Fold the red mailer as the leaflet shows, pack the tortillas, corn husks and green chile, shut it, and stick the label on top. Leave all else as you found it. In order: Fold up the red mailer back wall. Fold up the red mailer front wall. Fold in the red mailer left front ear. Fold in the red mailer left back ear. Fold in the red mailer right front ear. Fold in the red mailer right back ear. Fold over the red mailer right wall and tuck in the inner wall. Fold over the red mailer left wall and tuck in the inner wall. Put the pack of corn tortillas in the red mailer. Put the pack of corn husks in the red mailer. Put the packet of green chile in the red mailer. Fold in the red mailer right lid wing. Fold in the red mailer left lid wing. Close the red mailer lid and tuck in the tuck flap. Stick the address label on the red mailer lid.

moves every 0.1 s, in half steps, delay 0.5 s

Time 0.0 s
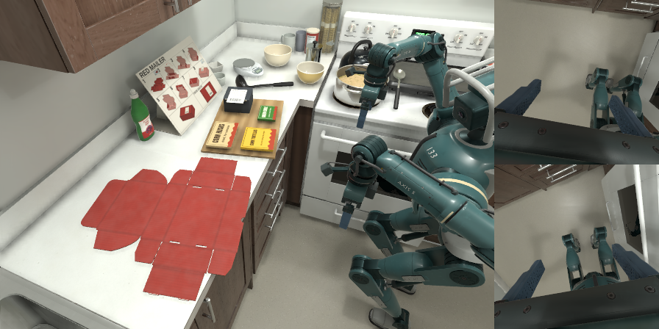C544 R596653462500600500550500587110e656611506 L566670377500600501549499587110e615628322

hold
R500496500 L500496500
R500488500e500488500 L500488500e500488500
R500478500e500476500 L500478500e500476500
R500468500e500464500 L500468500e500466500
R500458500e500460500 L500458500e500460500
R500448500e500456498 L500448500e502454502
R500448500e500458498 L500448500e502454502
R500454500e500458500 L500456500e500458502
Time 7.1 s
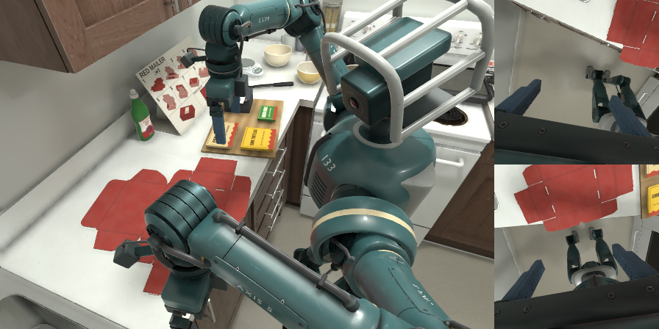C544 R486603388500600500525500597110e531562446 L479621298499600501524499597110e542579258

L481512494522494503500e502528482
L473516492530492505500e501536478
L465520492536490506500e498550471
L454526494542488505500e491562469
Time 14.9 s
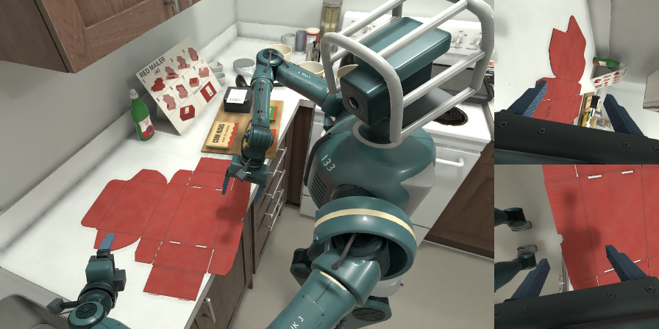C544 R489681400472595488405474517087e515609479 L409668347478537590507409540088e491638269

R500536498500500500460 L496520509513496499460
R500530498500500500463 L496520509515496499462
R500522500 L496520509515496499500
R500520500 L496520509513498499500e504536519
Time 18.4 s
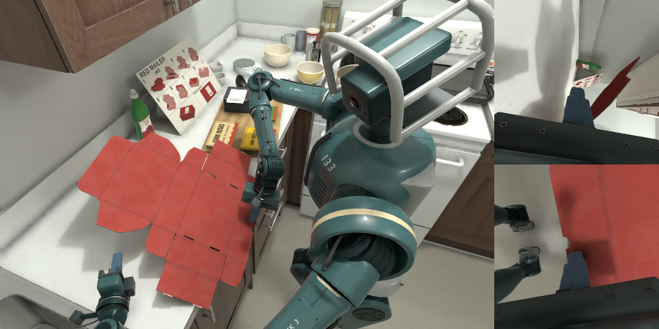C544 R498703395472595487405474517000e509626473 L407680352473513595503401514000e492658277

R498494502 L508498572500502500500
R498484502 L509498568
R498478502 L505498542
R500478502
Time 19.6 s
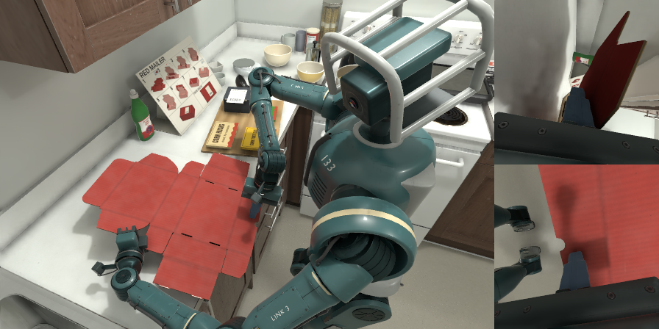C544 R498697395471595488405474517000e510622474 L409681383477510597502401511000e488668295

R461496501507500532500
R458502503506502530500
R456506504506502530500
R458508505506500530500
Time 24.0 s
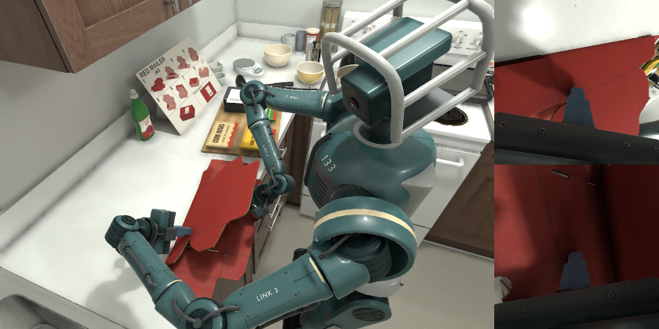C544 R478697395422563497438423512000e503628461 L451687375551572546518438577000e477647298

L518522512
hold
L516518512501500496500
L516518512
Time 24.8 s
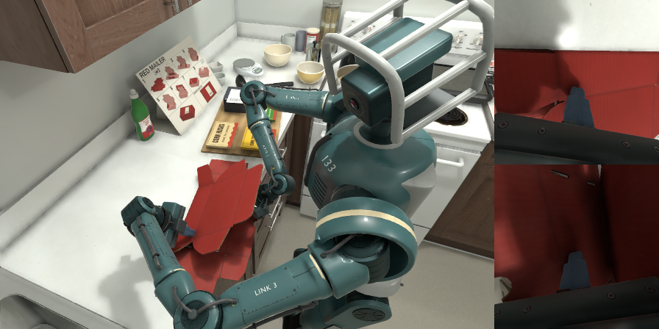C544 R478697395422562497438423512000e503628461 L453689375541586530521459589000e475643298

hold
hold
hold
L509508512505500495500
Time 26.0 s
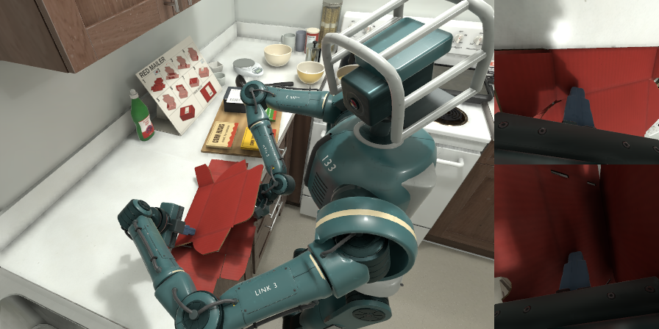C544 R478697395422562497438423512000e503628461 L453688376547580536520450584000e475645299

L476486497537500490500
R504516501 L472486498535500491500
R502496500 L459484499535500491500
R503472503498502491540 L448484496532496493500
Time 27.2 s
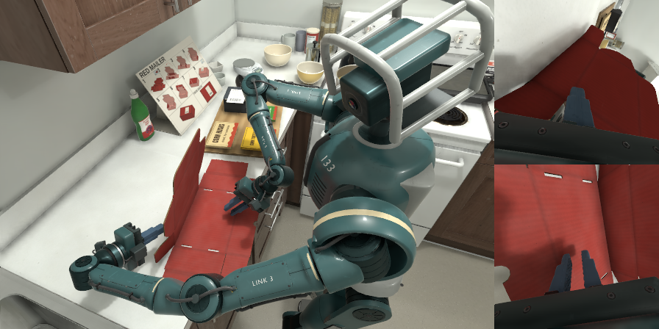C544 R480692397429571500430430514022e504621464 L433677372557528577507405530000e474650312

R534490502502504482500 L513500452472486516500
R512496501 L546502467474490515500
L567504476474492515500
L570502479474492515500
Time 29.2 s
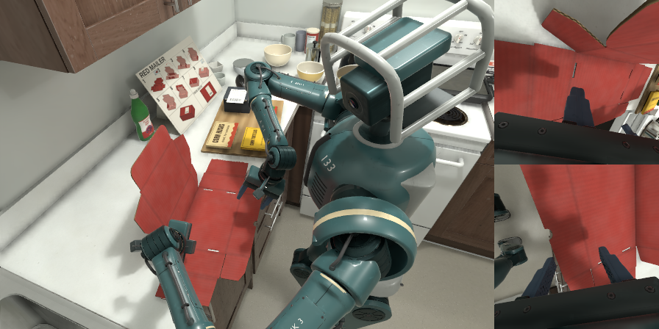C544 R497685399460591509411459520070e506614465 L452683362503585553519447583000e490641270

R498566500503500513500 L502530500
R485558503503500513500 L502520498498500500500
R472536506501500513500
R468512505502500511497e498500500
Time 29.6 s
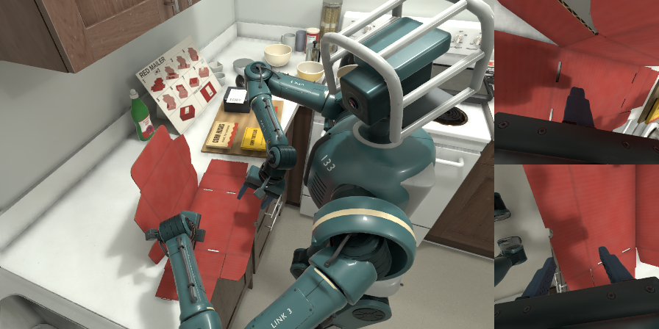C544 R497685399460591508411459519070e506614466 L455692375502586551517450585000e485647280

R479484503499500506500e503478507
R493464503496498501493
R491446502494496501500
R483438502492494498486
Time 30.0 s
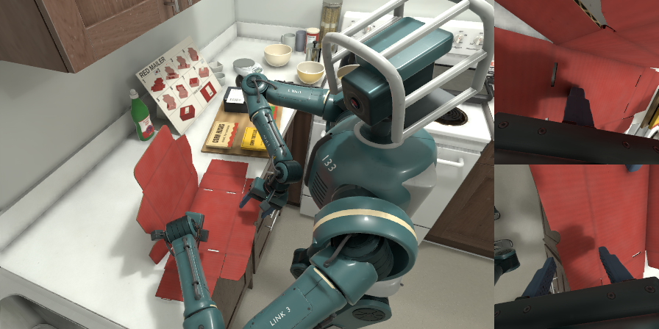C544 R498696399453588509414452517070e503623461 L456697378500586552517449584000e485650281

R466440505485492493500
R447450508482492488487
R427470512482494488500
R417490514484494488496
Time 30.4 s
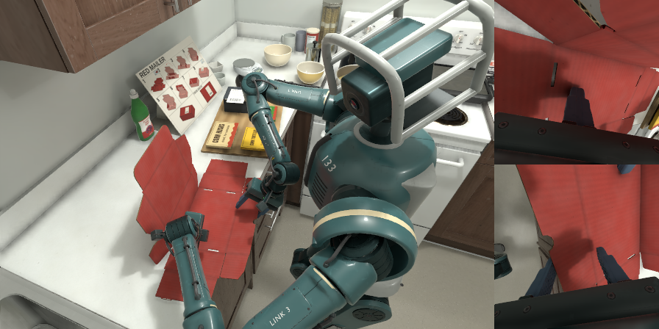C544 R494696400448585508416448517061e504620463 L456697378500586551517449585000e485650281

R423516515489496487500
R438532513494500488500e501514506
R463526508497500493500
R487512503499500496500
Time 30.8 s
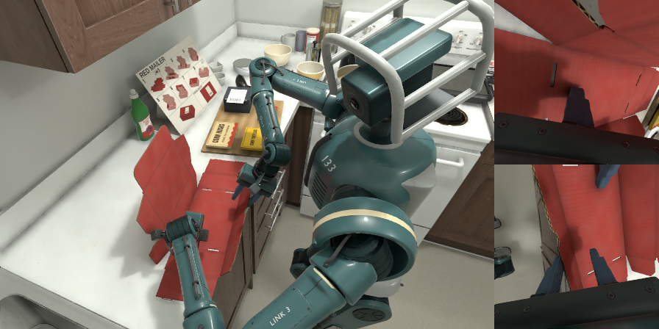C544 R488685401453588498413454517039e511613474 L456697378500586551517449585000e485650281

R511496498497500487500
R528488496496500474497
R539488492495500468500
R541492491493500468495
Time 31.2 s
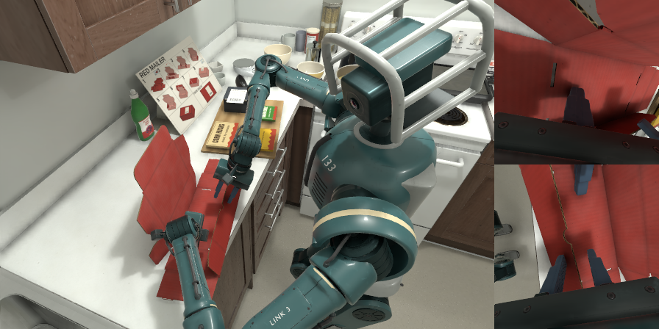C544 R474686404461592490409463518035e514615479 L456697378500586552517449585000e485650281

R543504489493500468500
R541516491494500470486
R528522492496500481500
R515520497
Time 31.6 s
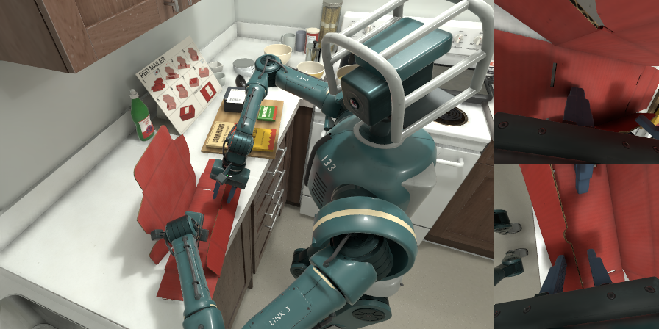C544 R475686403471595488405474518033e514614479 L456697378500586552517449584000e485650281

R506512499
hold
hold
R498502500500500498486
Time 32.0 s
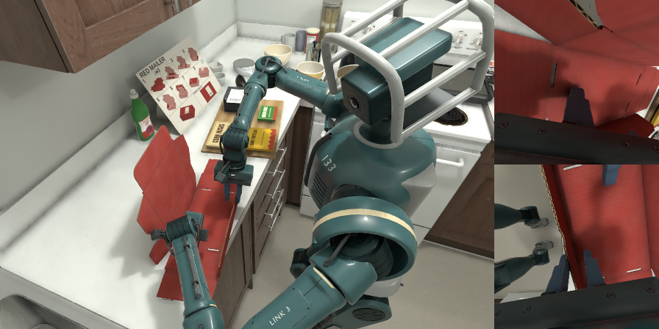C544 R483686402491598484402494519024e514616479 L456697378500586551517449584000e485650281

hold
R498500500500500500500
hold
hold
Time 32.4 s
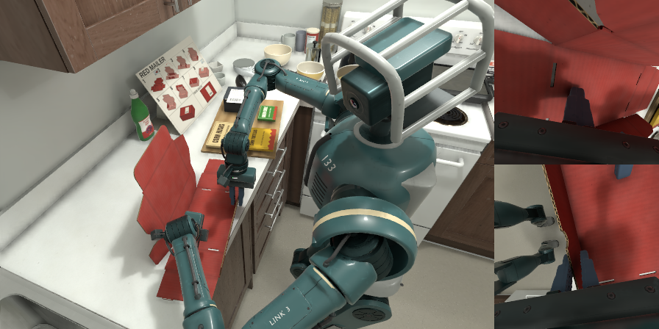C544 R487689401496598483402500519014e514618479 L456697378500586552517449584000e485650281

hold
hold
hold
L501492496
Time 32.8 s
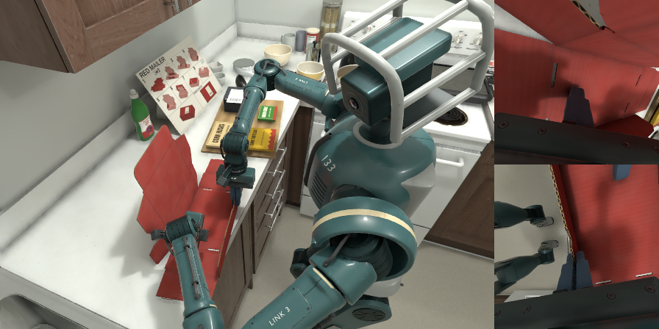C544 R486689401496598483402499519003e514618479 L456697378500586552517449584000e485650281

L501470496
L500470500
L505484497
R500502500 L512474464497512505500e511474470
L519452426495526511500
R500506500 L529444406493532511500
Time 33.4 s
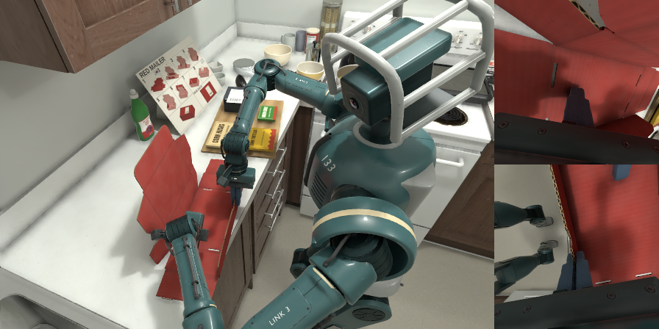C544 R486689401496598483402499519003e514618479 L456697378501586551517450585000e485649281

R500512500 L539452402493532511500
L545460401494532509500
L552466405492530506500
L566478425494532507500
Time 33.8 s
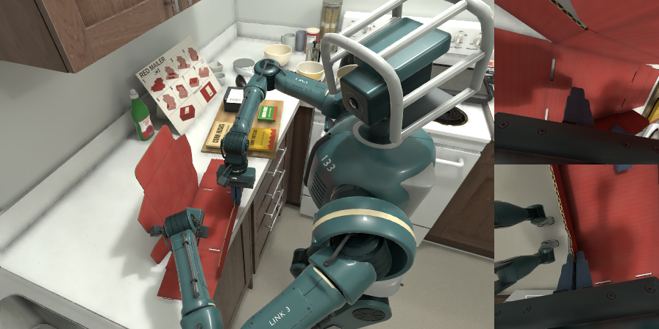C544 R486689401497598483402500519003e514618479 L457691375501587549520451585000e485646279

L579490452497536505500
L586512493500540502500
L585532523500540500500
L560560532502538500500
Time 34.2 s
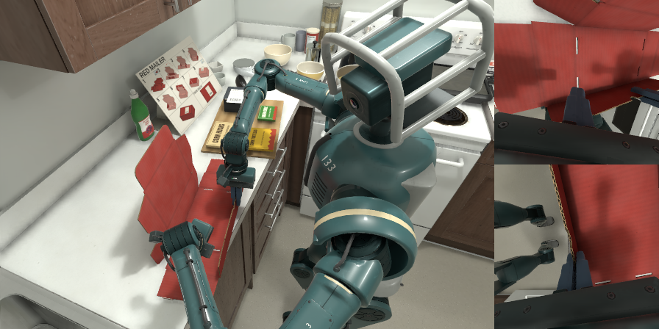C544 R486689401496598483402500519003e514618479 L465680355504589545543458580000e496637263

L525574524505534505500
L471556510505528513500e485514513
L428526502507526522500e485506513
L405506511506526526500e475512521
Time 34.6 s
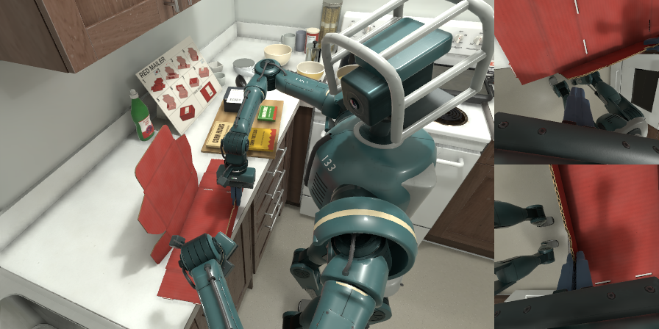C544 R486689401496598483402500519003e514618479 L481678345511591541564462567000e507633255

L407502528506526526500e461516536
L428500557505528522500
L456500578504530519500
L494500589503532515500
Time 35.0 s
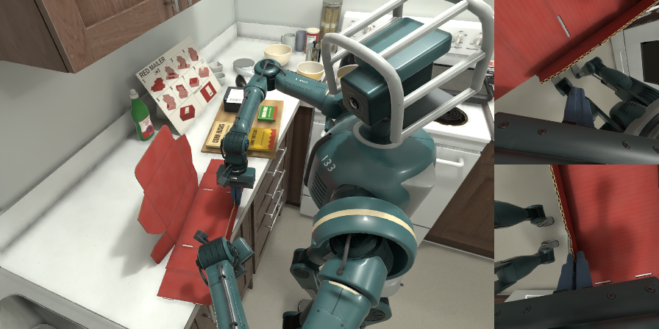C544 R486689401496598483402500519003e514618479 L486691350517590539580464548000e503638258

L524500583503530515500
L544500561503524513500
L551500538502518509500
L535500518501510504500
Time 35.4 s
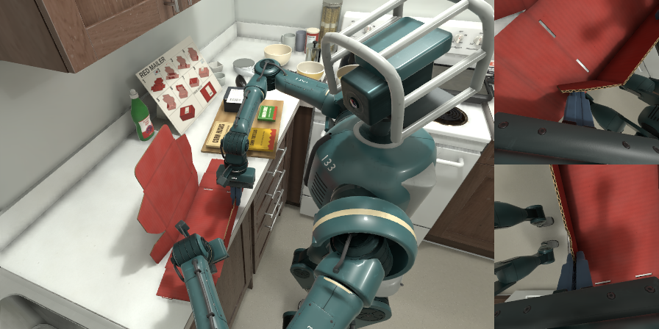C544 R486689401496598483402500520003e514618479 L468692356509591541593478529000e495641265

hold
hold
hold
L491462496505502495500
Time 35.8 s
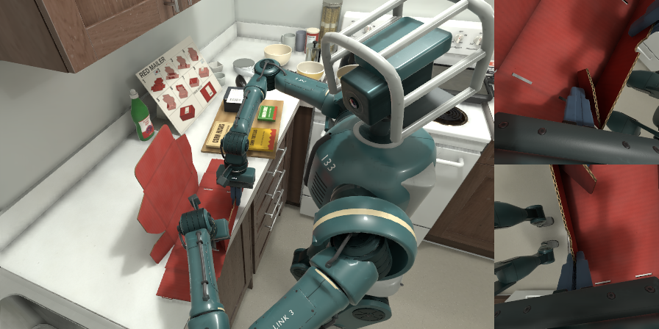C544 R486689401496598483402500520003e514618479 L472692373508591541599488508000e486646278

L478424489510506494500
L462420467512506494500
L453442446512506494500
L446464430513504497500
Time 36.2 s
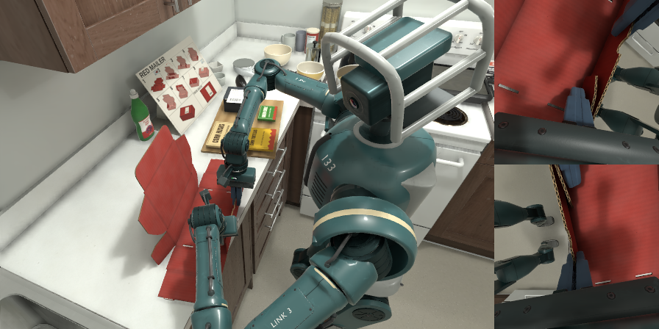C544 R486689401496598483402500519003e514618479 L475692375507591541600491503000e485646279

L445482424513504497540
L442492421513504497540e536482457
L437496426513500497540e527490471
L427502451513488497540e516500485
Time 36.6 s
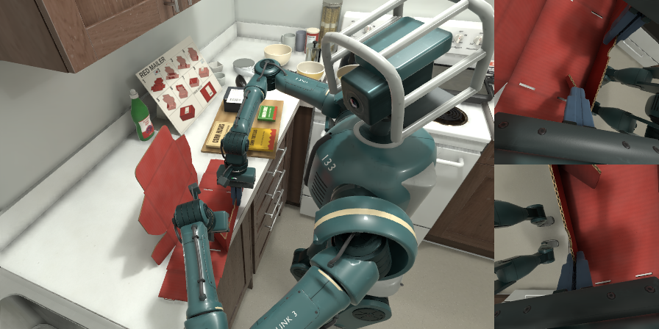C544 R486689401497598483402500519003e514618479 L470678370512588546599487498000e486642276

L421514476511478496533
L413520493511470496500
L410524500512468494500
L409526502512466494500
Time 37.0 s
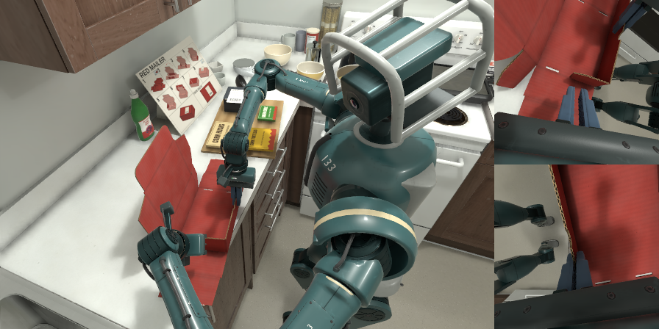C544 R486689401497598483402500519003e514618479 L458674354515582555599486494013e494638265

L415524503509468496500
L446516502504480499500
L479506503502492500500
L496500501
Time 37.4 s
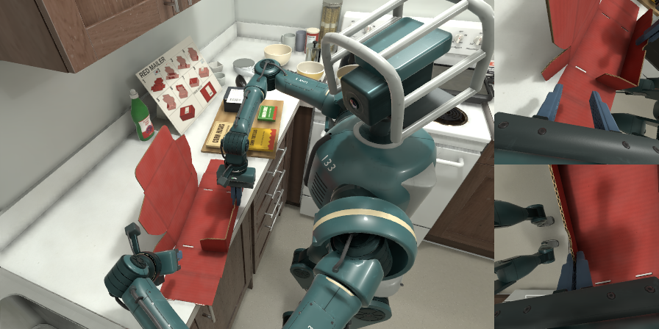C544 R486689401497598483402500519003e514618479 L441676349507577564598483509049e495640265

hold
L499504504
L499518524500500502500
L502532546502500502500e488510518
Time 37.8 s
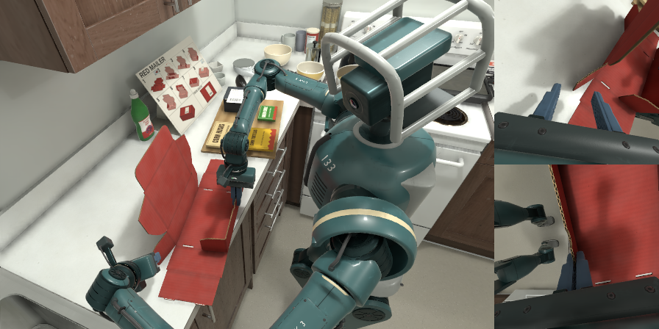C544 R486689401497598483402500519003e514618479 L428680349498573569595479525051e491644270

L508542553502500502500
L517540545500500502497
L524524522
L528504496
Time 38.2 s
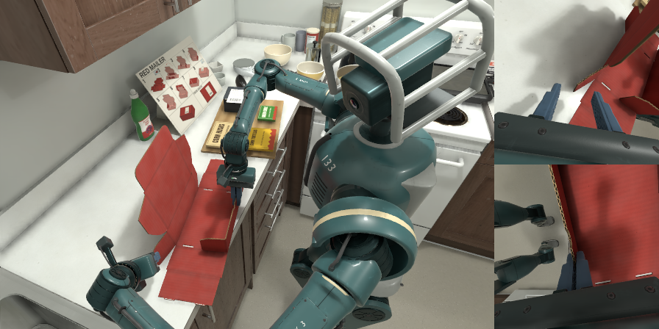C544 R486689401497598483402500519003e514618479 L427680349497573569594479526051e491644270

L532494487500500500497
L535494491
L535494498500500498497
L532494503
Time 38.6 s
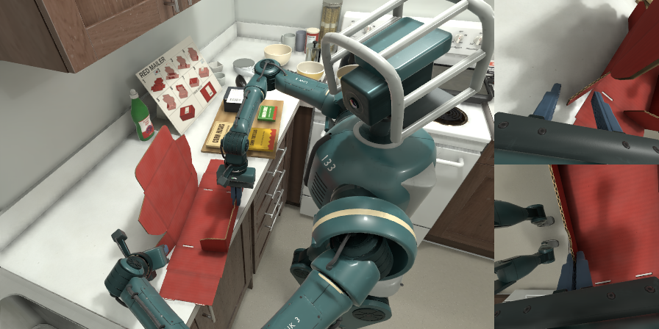C544 R486689401497598483402500519003e514618479 L430689360496572569595481525048e489647274

L520496504500500498497
hold
L500502500500502500497
hold
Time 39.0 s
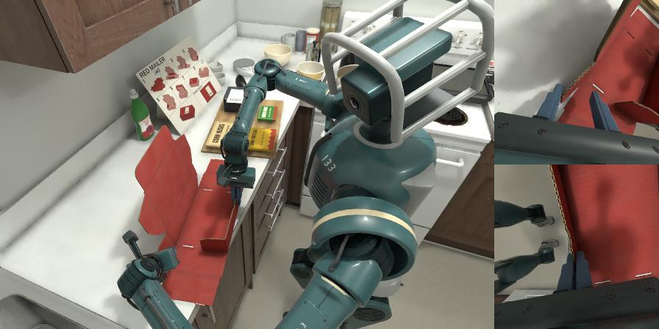C544 R486689401497598483402500519003e514618479 L437687357496573569595481526042e493646269

L498500500500500500497
hold
L498500500500500500497
hold
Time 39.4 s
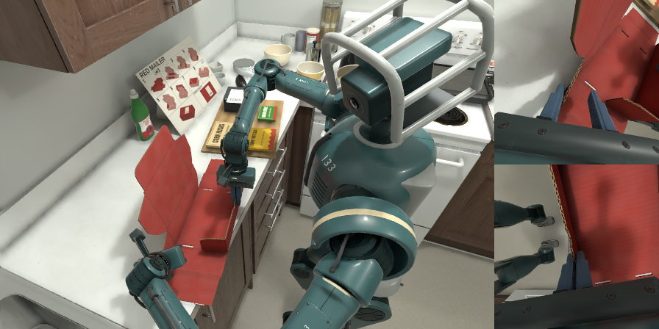C544 R486689401497598483402500519003e514618479 L440687358496573569595481526036e495645267

L500502500500500500497
hold
L500502500500500500497
hold
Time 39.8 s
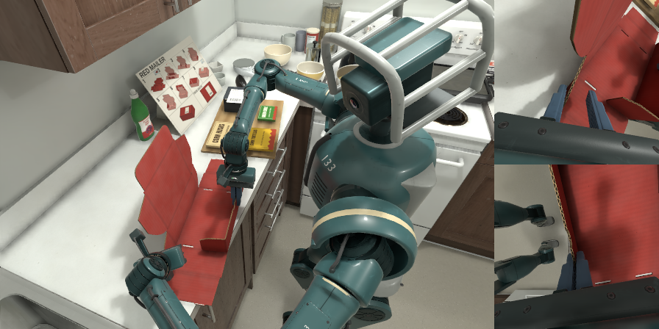C544 R486689401497598483402500519003e514618479 L440687358496573569595481526030e495645267

L498500502500500498497
hold
L498500500500500500497
L500502500
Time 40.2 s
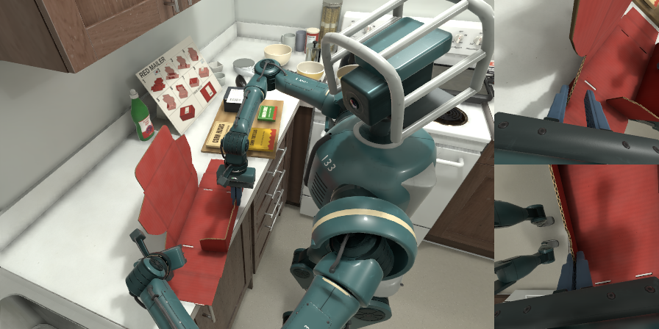C544 R486689401497598483402500519003e514618479 L440687358496572569595481526024e495645267

L500502500500500500497
hold
L498502500500500500497
hold
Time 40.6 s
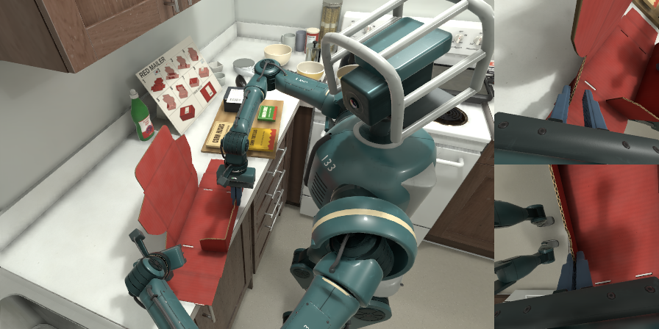C544 R486689401497598483402500519003e514618479 L440687358496572569595480525018e495645267

L498500500500500500497
hold
L500500500500500500497
hold
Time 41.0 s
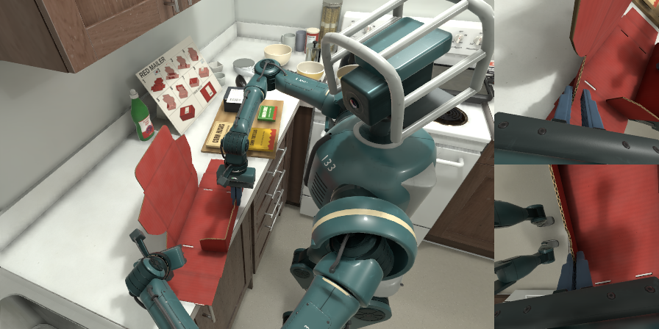C544 R486689401497598483402500519003e514618479 L440687358496572569595481525012e495645267

hold
L500502502500498498500
L503500503495484495500
L507498506492470492500
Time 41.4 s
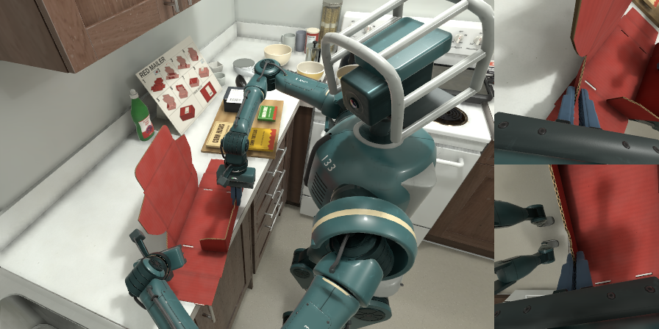C544 R486689401497598483402500519003e514618479 L440687358496572569595481525004e495645267

L508498508490464491500
L508498508490464491500
L510498510489464493500
L509498512489462495500
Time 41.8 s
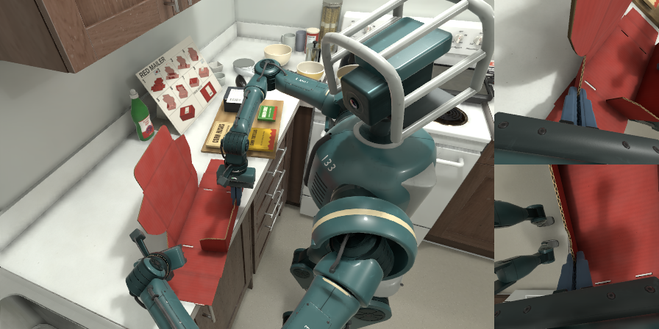C544 R486689401497598483402500519003e514618479 L441686358495573569594480527003e495645267

L509498514488462499500e485492511
L509500514487462501500
L509502514489462502500
L509502514489462504500
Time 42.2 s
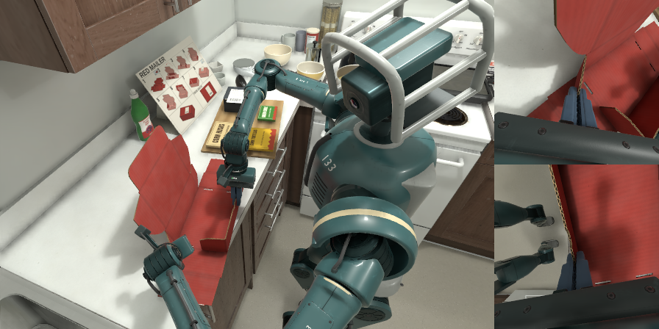C544 R486689401496598483402500519003e514618479 L443685359483578560583479552003e496643265

L509502516488462506500
L507502516490462508500
L507504514493464511500
L509508512496468518500
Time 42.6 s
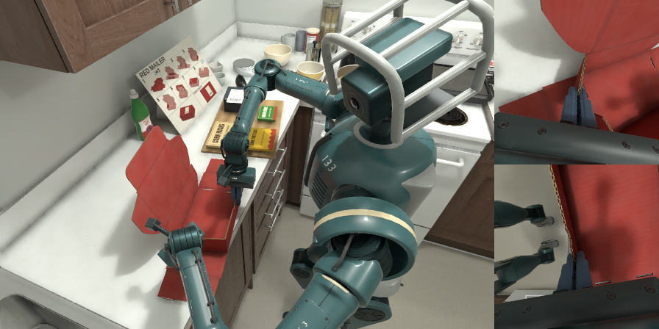C544 R486689401496598483402500519003e514618479 L446684362468583546565484574003e493641267

L511512507500478527500
L514514503505488532500
L513518499506494528500
L508522500503498521500e511518498
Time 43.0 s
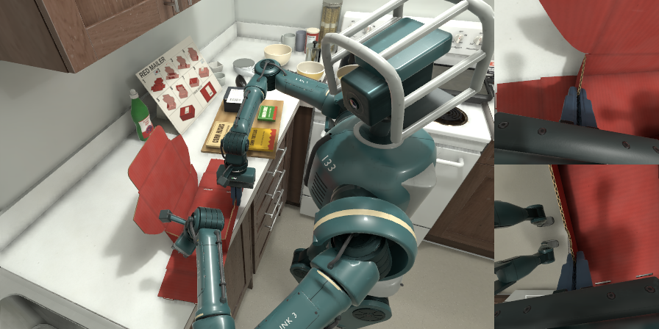C544 R486689401496598483402500519003e514618479 L448684365455584531546492589003e488644274

L504530499
L500534500
L498534498
L498532498
